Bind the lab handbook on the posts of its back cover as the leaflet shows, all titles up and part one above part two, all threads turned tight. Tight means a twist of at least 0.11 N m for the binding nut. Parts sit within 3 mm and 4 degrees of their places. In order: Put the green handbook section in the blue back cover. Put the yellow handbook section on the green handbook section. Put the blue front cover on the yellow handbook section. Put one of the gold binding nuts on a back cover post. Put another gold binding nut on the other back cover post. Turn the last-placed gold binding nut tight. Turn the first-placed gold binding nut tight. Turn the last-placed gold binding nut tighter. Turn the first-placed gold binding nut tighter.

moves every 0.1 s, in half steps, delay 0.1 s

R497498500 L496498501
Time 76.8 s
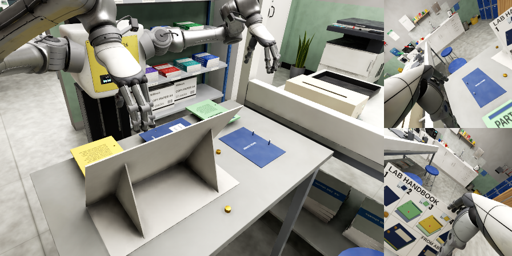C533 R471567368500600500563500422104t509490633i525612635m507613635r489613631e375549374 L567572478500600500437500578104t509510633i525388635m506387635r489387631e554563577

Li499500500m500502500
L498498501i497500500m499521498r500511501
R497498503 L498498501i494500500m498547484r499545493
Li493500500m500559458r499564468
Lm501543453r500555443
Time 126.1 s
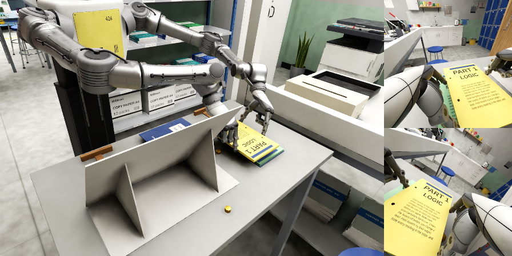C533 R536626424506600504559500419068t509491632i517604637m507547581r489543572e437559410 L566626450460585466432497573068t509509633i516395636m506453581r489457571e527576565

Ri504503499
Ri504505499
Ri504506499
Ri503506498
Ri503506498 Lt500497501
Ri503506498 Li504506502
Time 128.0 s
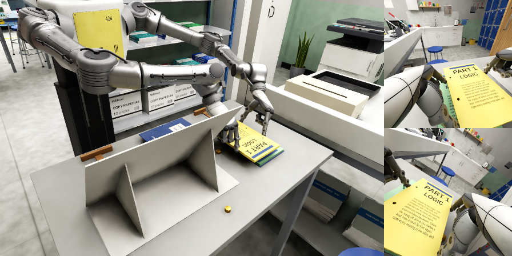C533 R536626424506600504559500419069t509492633i516608635m507547581r489543572e437559410 L566626450459585466432497573068t509506633i517391635m506453581r489457571e527575565

Li503495499
Ri503492502 Li503496499
Ri503492502 Li503497499
Ri503492502 Li503499499
Li502501500
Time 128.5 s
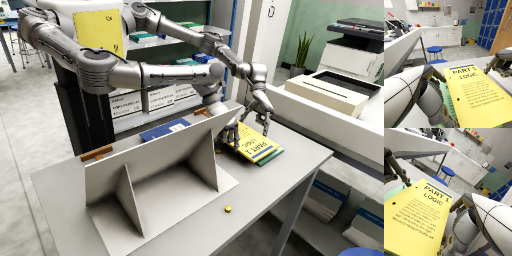C533 R536626424506600504559500419068t509492633i516606636m507547581r489543572e437559410 L566626450459585466433497574071t509507633i517387634m506453581r489457571e527575565

Li502502501
Ri504493502 Li502506503
Li502507503
Li502508503
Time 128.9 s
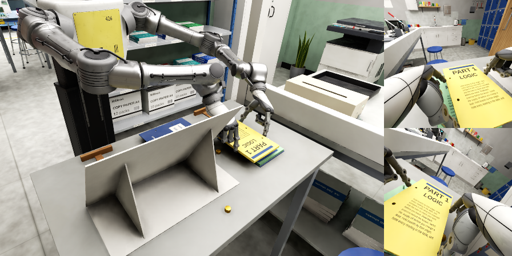C533 R536626424506600504559500419068t509492633i516604636m507547581r489543572e437559410 L566626450459585466433497574071t509507633i516389634m506453581r489457571e527575565

Li503508502
Ri503495501
Ri503496501
hold
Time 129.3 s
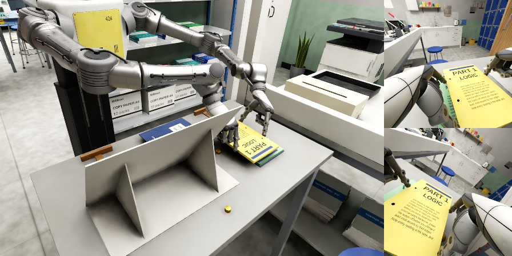C533 R536626424506600504559500419068t509491633i517603637m507547581r489543572e437559410 L566626450460585466432497573070t509509633i516391635m506453581r489457571e527576565

Ri503497501 Li503507502
Li503508502
Ri503497501
Ri503498501 Li504509503
Li504510503
Ri503498500
Ri503499500 Li504509502
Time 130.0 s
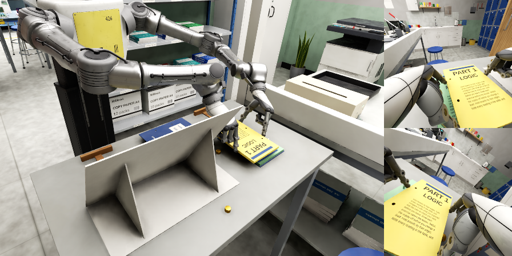C533 R536626424506600504559500419068t509492633i517604637m507547581r489543572e437559410 L566626450460585465432498573069t509508633i516393636m506453581r489457571e527576565

Ri503501500 Li504508502
Ri503501500 Li504507502
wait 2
Li504505501
hold
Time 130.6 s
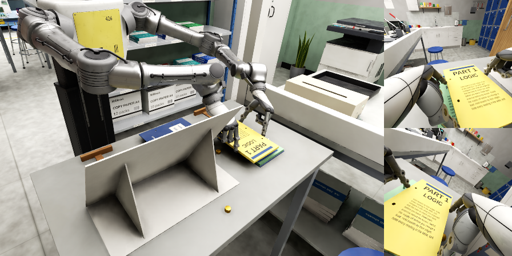C533 R536626424506600505559500419068t509492633i517605636m507547581r489543572e437559410 L566626450460585465432498573068t509508633i516394636m506453581r489457571e527576565

Li504504501
Ri503499501
Li505505501
Ri503498501
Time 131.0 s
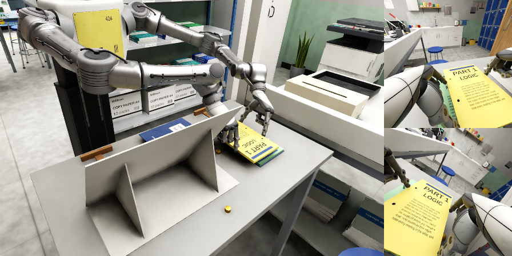C533 R536626424506600505559500419068t509492633i517605636m507547581r489543572e437559410 L566626450460585465432498573068t509508633i516393636m506453581r489457571e527576565

hold
Ri503499500 Li504506502
Ri503500500 Li504507502
Li504508503
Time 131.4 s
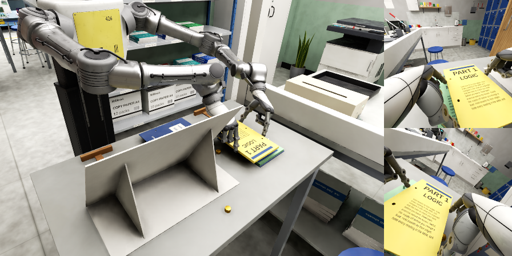C533 R536626424506600504559500419068t509492633i517605636m507547581r489543572e437559410 L566626450460585465432498573068t509508633i517393635m506453581r489457571e527576565

Lt500498501i504509502
Li504509502
Li504508502
Li504507501
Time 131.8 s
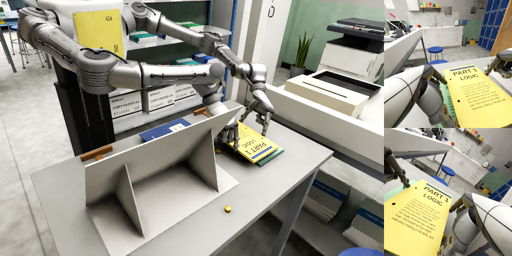C533 R536626424506600505559500419068t509492633i517605636m507547581r489543572e437559410 L566626450460585465432498573068t509508633i517395636m506453581r489457571e527576565

hold
Li504506501
R508496509 L489496493
R516496515i502499501 L497496500500502500500i504507502e501494489
R525496523 L508496506t500498500
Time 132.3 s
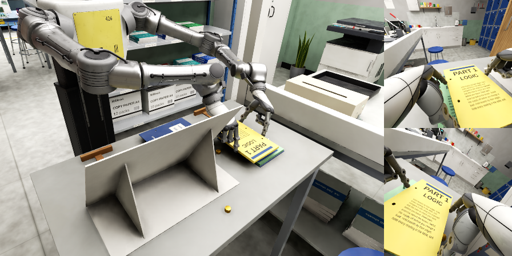C533 R537626425506600505559500419068t509492633i517605636m507547581r489543572e438559411 L567626450460585465432498573068t509508633i517395636m506453581r489457571e527575565

R535496528500500494500 L516498513
R536498530i503499500 L519500516499500498500
R533502527i503501500 L516502513
R527504522499500496500i503503499 L509504508
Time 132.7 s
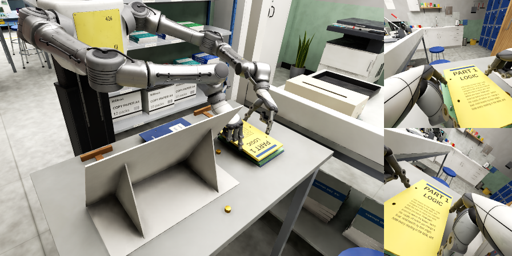C533 R542626428507600505559500419068t509492633i516605636m507547581r489543572e442559415 L572626454461585465432498573068t509508633i517395636m506453581r489457571e527574566

R516508515i504505499 L498508501
R508508509i504506498 L490510495
R504502507i504508498
Ri504508498
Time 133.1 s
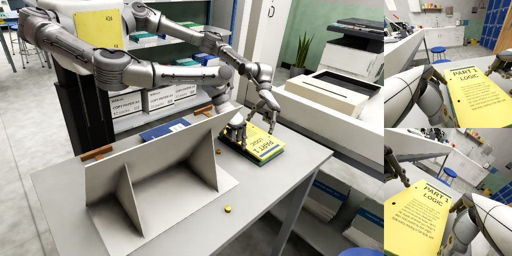C533 R545629430507600504559499420068t509492633i516605636m507547581r489543572e444561419 L575628456462586465431499573068t509509633i517396636m506453581r489457571e527575565

Ri504509497
Ri504509497
Ri504510497
hold
Ri504510497
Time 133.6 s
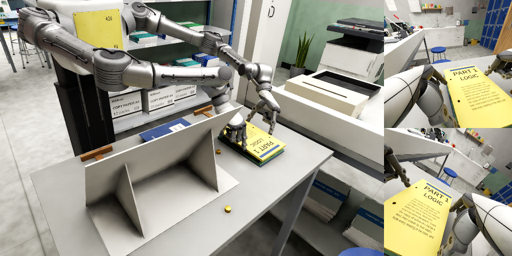C533 R545629431507600504560499420069t509493633i517609635m507547581r489543572e444561419 L575628456462586465431499573068t509509633i517395636m506453581r489457571e527575565

L485498492
Ri500501500 L486498493498502501500i501499500
Ri497496501 Li497489498
Ri496495502 L489498493i496487497
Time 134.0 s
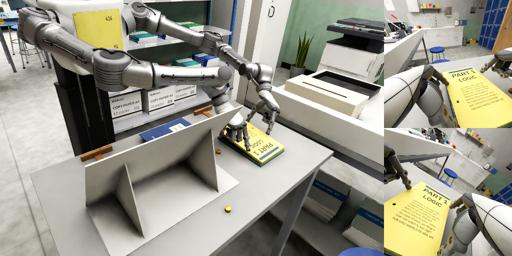C533 R545629430508600504561498420074t509493633i520618633m507547581r489543572e444561419 L575628456461586466433499574066t509509632i520401637m506453581r489457571e527575565

hold
hold
R501494504500506497500i500499500 L489498493497496500500
hold
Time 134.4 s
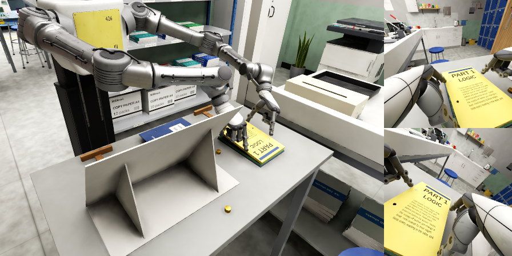C533 R545629431508600504561498421071t509493633i516611635m507547581r489543572e444561419 L575628456461586466433499575072t509509632i517388634m506453581r489457571e527575565

R502496506499504496500 L489500493497496500500t501496501
hold
R501496507499506498500 L491500492497496500500
R501496507499506498500 Lt501497501
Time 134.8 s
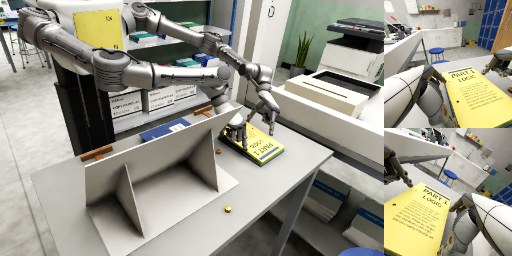C533 R545629431510599503561497421069t509492633i517608636m507547581r489543572e444561419 L575629456462586465433501575072t509509633i516388634m506453581r489457571e527576565

L491498492497498500500
R501496504499504496500
L488500492497496500500
R500496503
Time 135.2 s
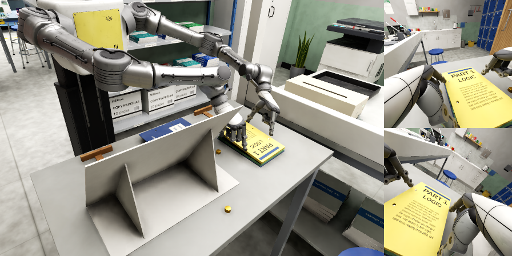C533 R545630431511599501560495420069t509493633i517607636m507547581r489543572e444561418 L575629455462586464434502575073t509509633i516388634m506453581r489457571e527576566

R501496504 L491498492
R504496505 L494498492
R505496506 L495498494
R504494507 L493498495
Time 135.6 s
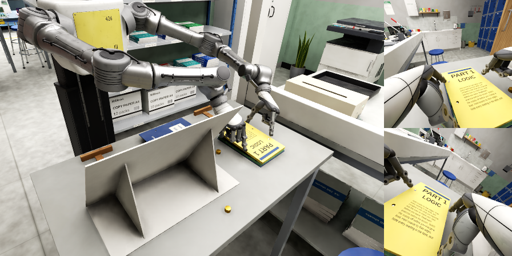C533 R545630430511599501560494420069t509493633i517607636m507547581r489543572e444561419 L575629455463585464434503575073t509510632i516388634m506453581r489457571e527577566

R501494510 L492498497
L489498496
R498496507 L488498495
R498496504 L486498493
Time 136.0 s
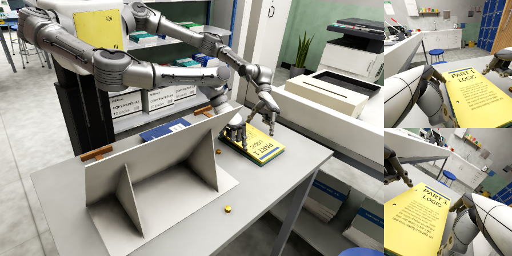C533 R545630431511599501560494420069t509493633i517607636m507547581r489543572e444561419 L575629456463585464434503575072t509509633i516388634m506453581r489457571e527577566

R500496503 L487498490
R501494502 L489498491
R501494504
R502496506 L492498494
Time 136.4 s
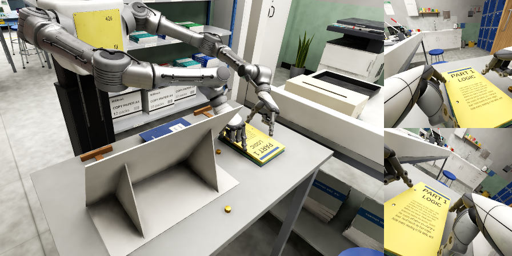C533 R545630430511599501560494420068t509493633i517608636m507547581r489543572e444561418 L575629455463586464434503575073t509509633i516388634m506453581r489457571e526577566

R502498506 L492500494
R502500506 L492502494
L491504492
R502498506
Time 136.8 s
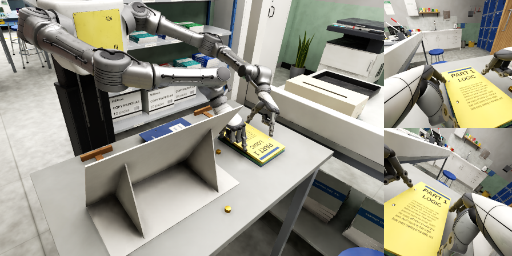C533 R545631431511599501560494420068t509493633i517608636m507547581r489543572e444561419 L575630455463586464434503575073t509509633i516388634m506453581r489457571e526577566

R501498504
hold
hold
hold
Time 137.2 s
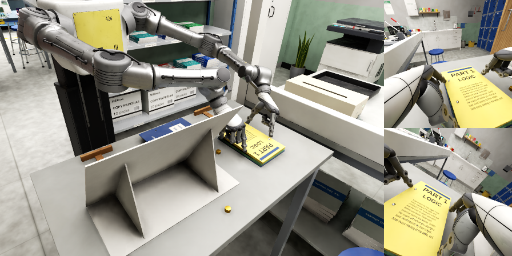C533 R545631431511599501560494420068t509493633i517608636m507547581r489543572e444562419 L575630455463586464434503575073t509510632i516388634m506453581r489457571e526577565

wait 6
R501498507499504498500 L490502495497496500500
R501500507497504497500 L490504495494496500500
R501502507496504495500 L490506495493496498500
R500502506496504495500 L490506495493496498500
R495500504 L493504498
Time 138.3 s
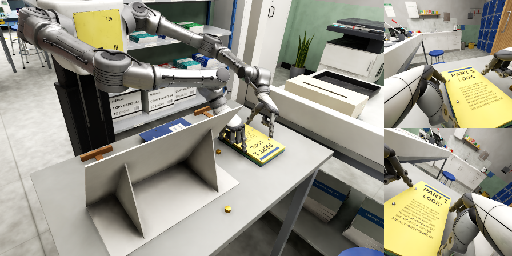C533 R545632431512599499560492420068t509493633i517608636m507547581r489543572e444562419 L575631456464585462434506575073t509510633i516388634m506453581r489457571e526579566

R493498501 L497500503
R490496498 L501498507
R489496493e496510498 L505498509
R487494490 L508496509
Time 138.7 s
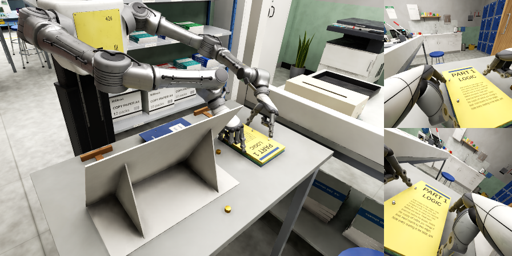C533 R544632431513599498559490420067t509494633i517608636m507547581r489543572e443562418 L575632456464584460433507574070t509507633i516388634m506453581r489457571e526580568

R487490490t500497500 L506490508t500503500
R489474493t500496500 L504474507t499504500
R493458495 L501458504
R495450497 L500450503
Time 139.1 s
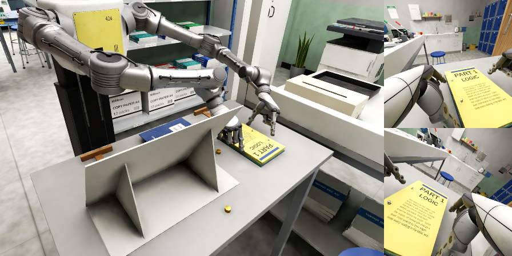C533 R543630429513599498558491419070t509491633i517608636m507547581r489543572e442562416 L577630458465584460433507574072t509509633i516388634m506453581r489457571e526579569

R494452500 L498452501e509474498
R496468498 L496470501
hold
hold
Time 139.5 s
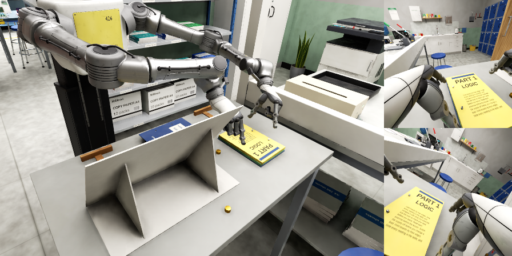C533 R542622429513599498558491419071t509490633i517608636m507547581r489543572e442557414 L577622458465584460433507574073t509510633i516388634m506453581r489457571e527574571

hold
L496496498
hold
R494496500
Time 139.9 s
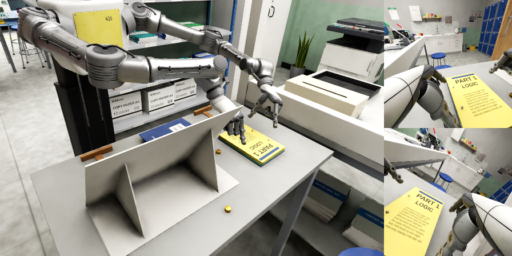C533 R542622429513599498558491419071t509490633i517608636m507547581r489543572e442557414 L578622458465584460433507574073t509510633i516388634m506453581r489457571e527574570

R493496498 L493496498
hold
L495496497
hold
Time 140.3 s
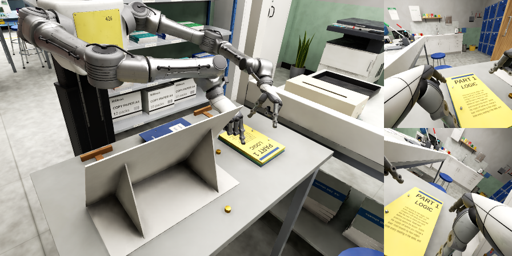C533 R542622428513599498558491419071t509490633i517608636m507547581r489543572e441557414 L577622458465584460433507574073t509510633i516388634m506453581r489457571e527574570

L497496500
hold
Re509476508
Re512452511
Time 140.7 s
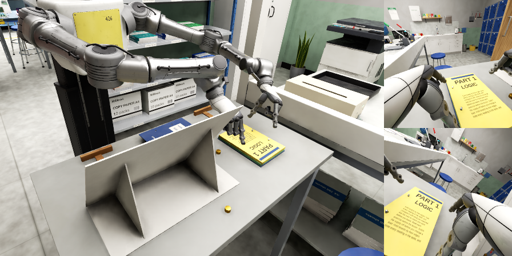C533 R542622428513599498558491419071t509490633i517608636m507547581r489543572e441557414 L577622458465584460433507574073t509510633i516388634m506453581r489457571e527574570

Re516440515
Re519440523 Le501502489
Re522442529
R497496500e520442533
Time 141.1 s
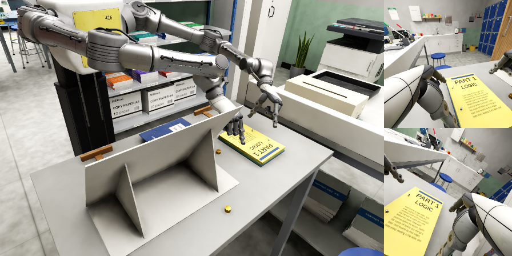C533 R542622429513599498558490419071t509490633i517608636m507547581r489543572e444545416 L577622458465584460433507574073t509510633i516388634m506453581r489457571e527574570

Re518444537
Re518450540
R496496498e516466534
Re510490518
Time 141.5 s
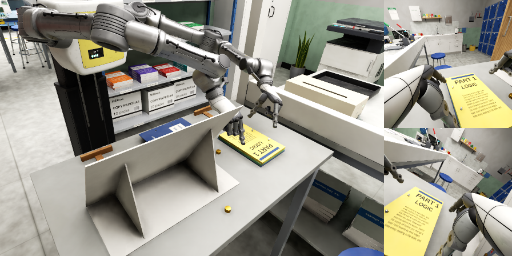C533 R542622429514599498558490419071t509490633i517608636m507547581r489543572e448532423 L577622458465584460433507574073t509510633i516388634m506453581r489457571e527574570

R496496498
hold
hold
R478498511 L482496513503500497500
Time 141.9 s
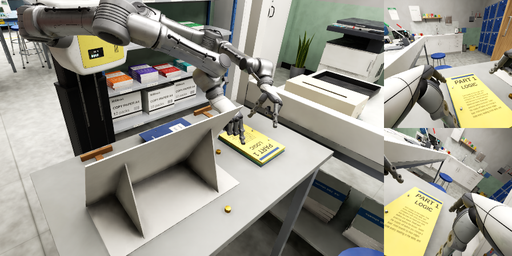C533 R542622428513599498558491419071t509490633i517608636m507547581r489543572e448529425 L577622458465584460433507574073t509510633i516388634m506453581r489457571e527573570

R457498524502500499500 L464496528505500496500
R435498535503500497500 L447496543506498495500
R417498539504500499500 L434496549508498494500
R406498538506498500500 L422498548509500495500
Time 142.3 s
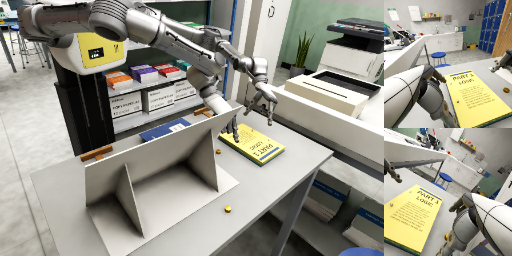C533 R533622434515599499558491419071t509490633i517608636m507547581r489543572e445523422 L570621464468587462432507573073t509510633i516388634m506453581r489457571e527572582

R398500534507498502500 L414500544510500494500
R395502524507500502500 L412500536510500494500
R392502516506500500500 L408500528512500495500
R390502504506500500500 L406500517512500495500
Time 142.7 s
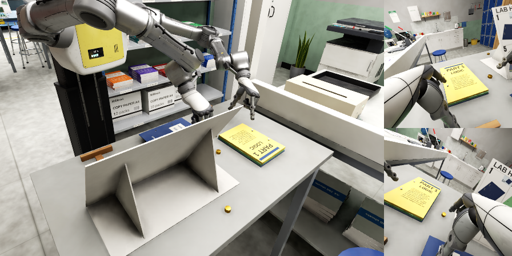C533 R515622440515599503559494419071t509490633i517608636m507547581r489543572e440517418 L556622472472590468432505573073t509510633i516388634m506453581r489457571e524573592

R390500494507498502500 L406500507513500494500
R392500482507498502500 L404500495513500494500
R394500472506500500500 L405500484513500494500
R397502462506500500500 L406500473512500492500e505522454
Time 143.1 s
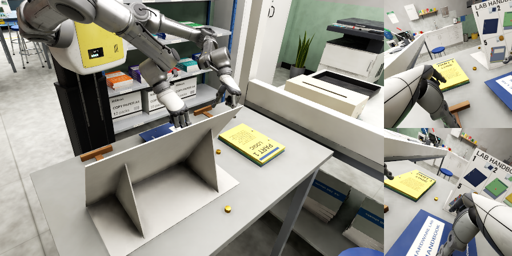C533 R491622438516598508560497420071t509490633i517608636m507547581r489543572e428512406 L535622475478594476431502572073t509510633i516388634m506453581r489457571e522578594

R400502454506498500500 L409500464512500492500e508522438
R409502449506498500500 L415500459510500494500e507524428
R419502448506500500500 L422498458509500495500
R437500457e436490465 L438498464507500496500
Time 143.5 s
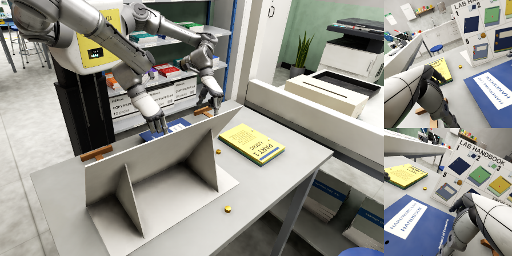C533 R472622429516598512560500420071t509490633i517608636m507547581r489543572e411510395 L518622468483597483431500572073t509510633i516388634m506453581r489457571e523583581

R451500468501500502500 L453498472506500498500
R473498484501500502500 L477500485
L492500497
L498498501
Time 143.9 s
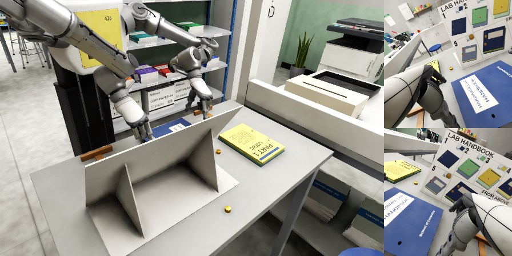C533 R464623423516598514560501420071t509490633i517608636m507547581r489543572e404509392 L510622463484598486430499572073t509510633i516388634m506453581r489457571e523585575

hold
hold
hold
R498500501 L498500501
R501500502 L500502503
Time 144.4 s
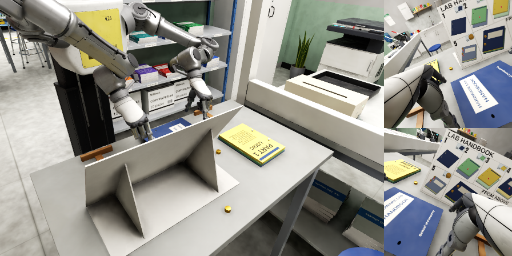C533 R464622423516598514560501420071t509490633i517608636m507547581r489543572e404509392 L510622463484598486431499572073t509510633i516388634m506453581r489457571e523585574

hold
hold
L498498501
hold
R498506501 L498504501
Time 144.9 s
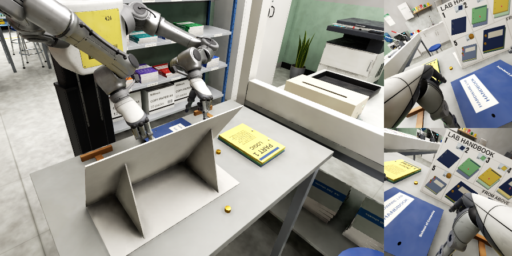C533 R464623423516598514560501420071t509490633i517608636m507547581r489543572e405509392 L510623463484598486431499572073t509510633i516388634m506453581r489457571e523585575

R498520501 L500520503502500499500
R498534504 L500534503
R498540504 L500540503
R501534504 L497534503
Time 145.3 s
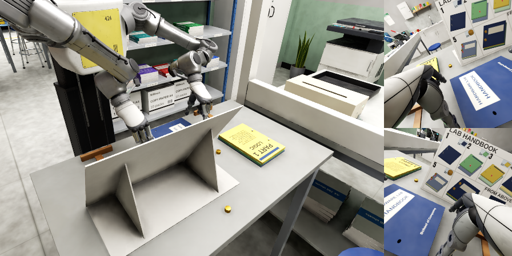C533 R464629424516598514560502420071t509490633i517608636m507547581r489543572e407515391 L510629463484598487431499572073t509510633i516388634m506453581r489457571e522588575

R504522507 L494522500
R506510510 L489512496
R506504510 L486504493
R508500509 L488500492
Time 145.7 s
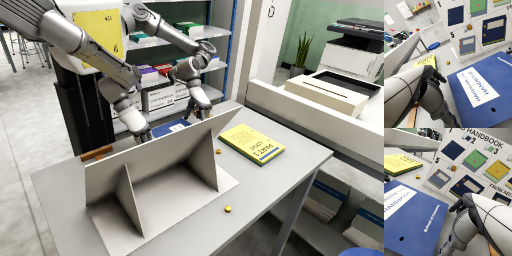C533 R466632425516598514560501420071t509490633i517608636m507547581r489543572e410518391 L509632463485598487431499572073t509510633i516388634m506453581r489457571e520591575

R509500508 L489496491
R508498509 L489496493
Ri501506498 L490498495
R504494507i501507498e509496508 L490494495
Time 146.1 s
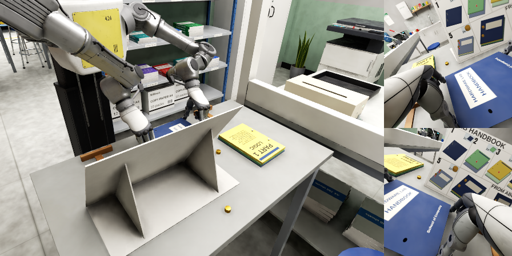C533 R467632426515598513561501421072t509489633i515608635m507547581r489543572e411519392 L508632462485598487431499572074t509511633i515388634m506453581r489457571e520591573

R505486506i502507498 L490486495i502499500
R505478506i502507498 L492476497i503499500e506488492
R505468506i503506498 L492468497e508484491
R505464506 L490466498t500499500e508484488
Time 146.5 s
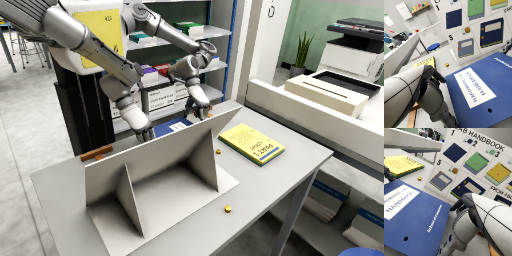C533 R467630426515598513561501421073t509490633i515612634m507547581r489543572e411516393 L508629462485598487431499573074t509511633i515388634m506453581r489457571e521590573

R504466505 L489468496i503500500e508486488
R505474506i503504499 L490474495498498501500i504500500
R504486507i504504499
hold
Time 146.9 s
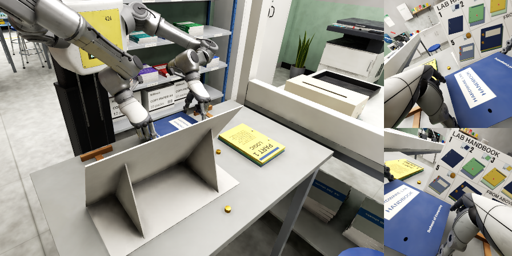C533 R467624426515598513561501421074t509490633i515613634m507547581r489543572e409511393 L508624462485598487431499572074t509511633i515388634m506453581r489457571e523586573

R505496506 Lt500498501
Rt500500499 Li504500501
Rt500501499
Ri504502500
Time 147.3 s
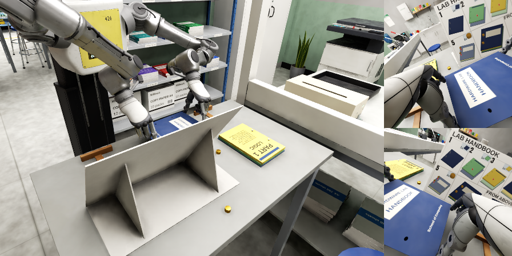C533 R467624426515598513561501421073t509491632i516614634m507547581r489543572e409511393 L508624462485598487431499572074t509510633i516387634m506453581r489457571e523586573

Rt500502501 Li505501500
Rt500504502
Ri504501500
Rt500503501 Lt500499500
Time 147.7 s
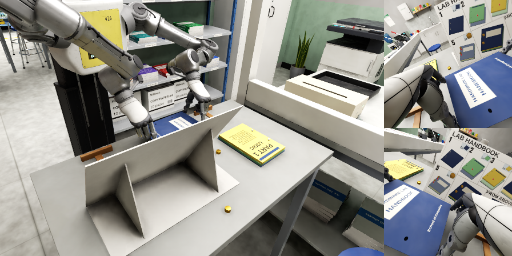C533 R467624426515598513561502421073t509491633i516613634m507547581r489543572e409511393 L508624462485598487431499572073t509510633i516389634m506453581r489457571e523586573

R505496509500504497500t500502500i504501500 L490498495498502501500
R502496512502508499500 L495498491500506503500
R500496518501514502500 L501500489501512504500i505498500
R501498523501518502500 L504500486501518504500
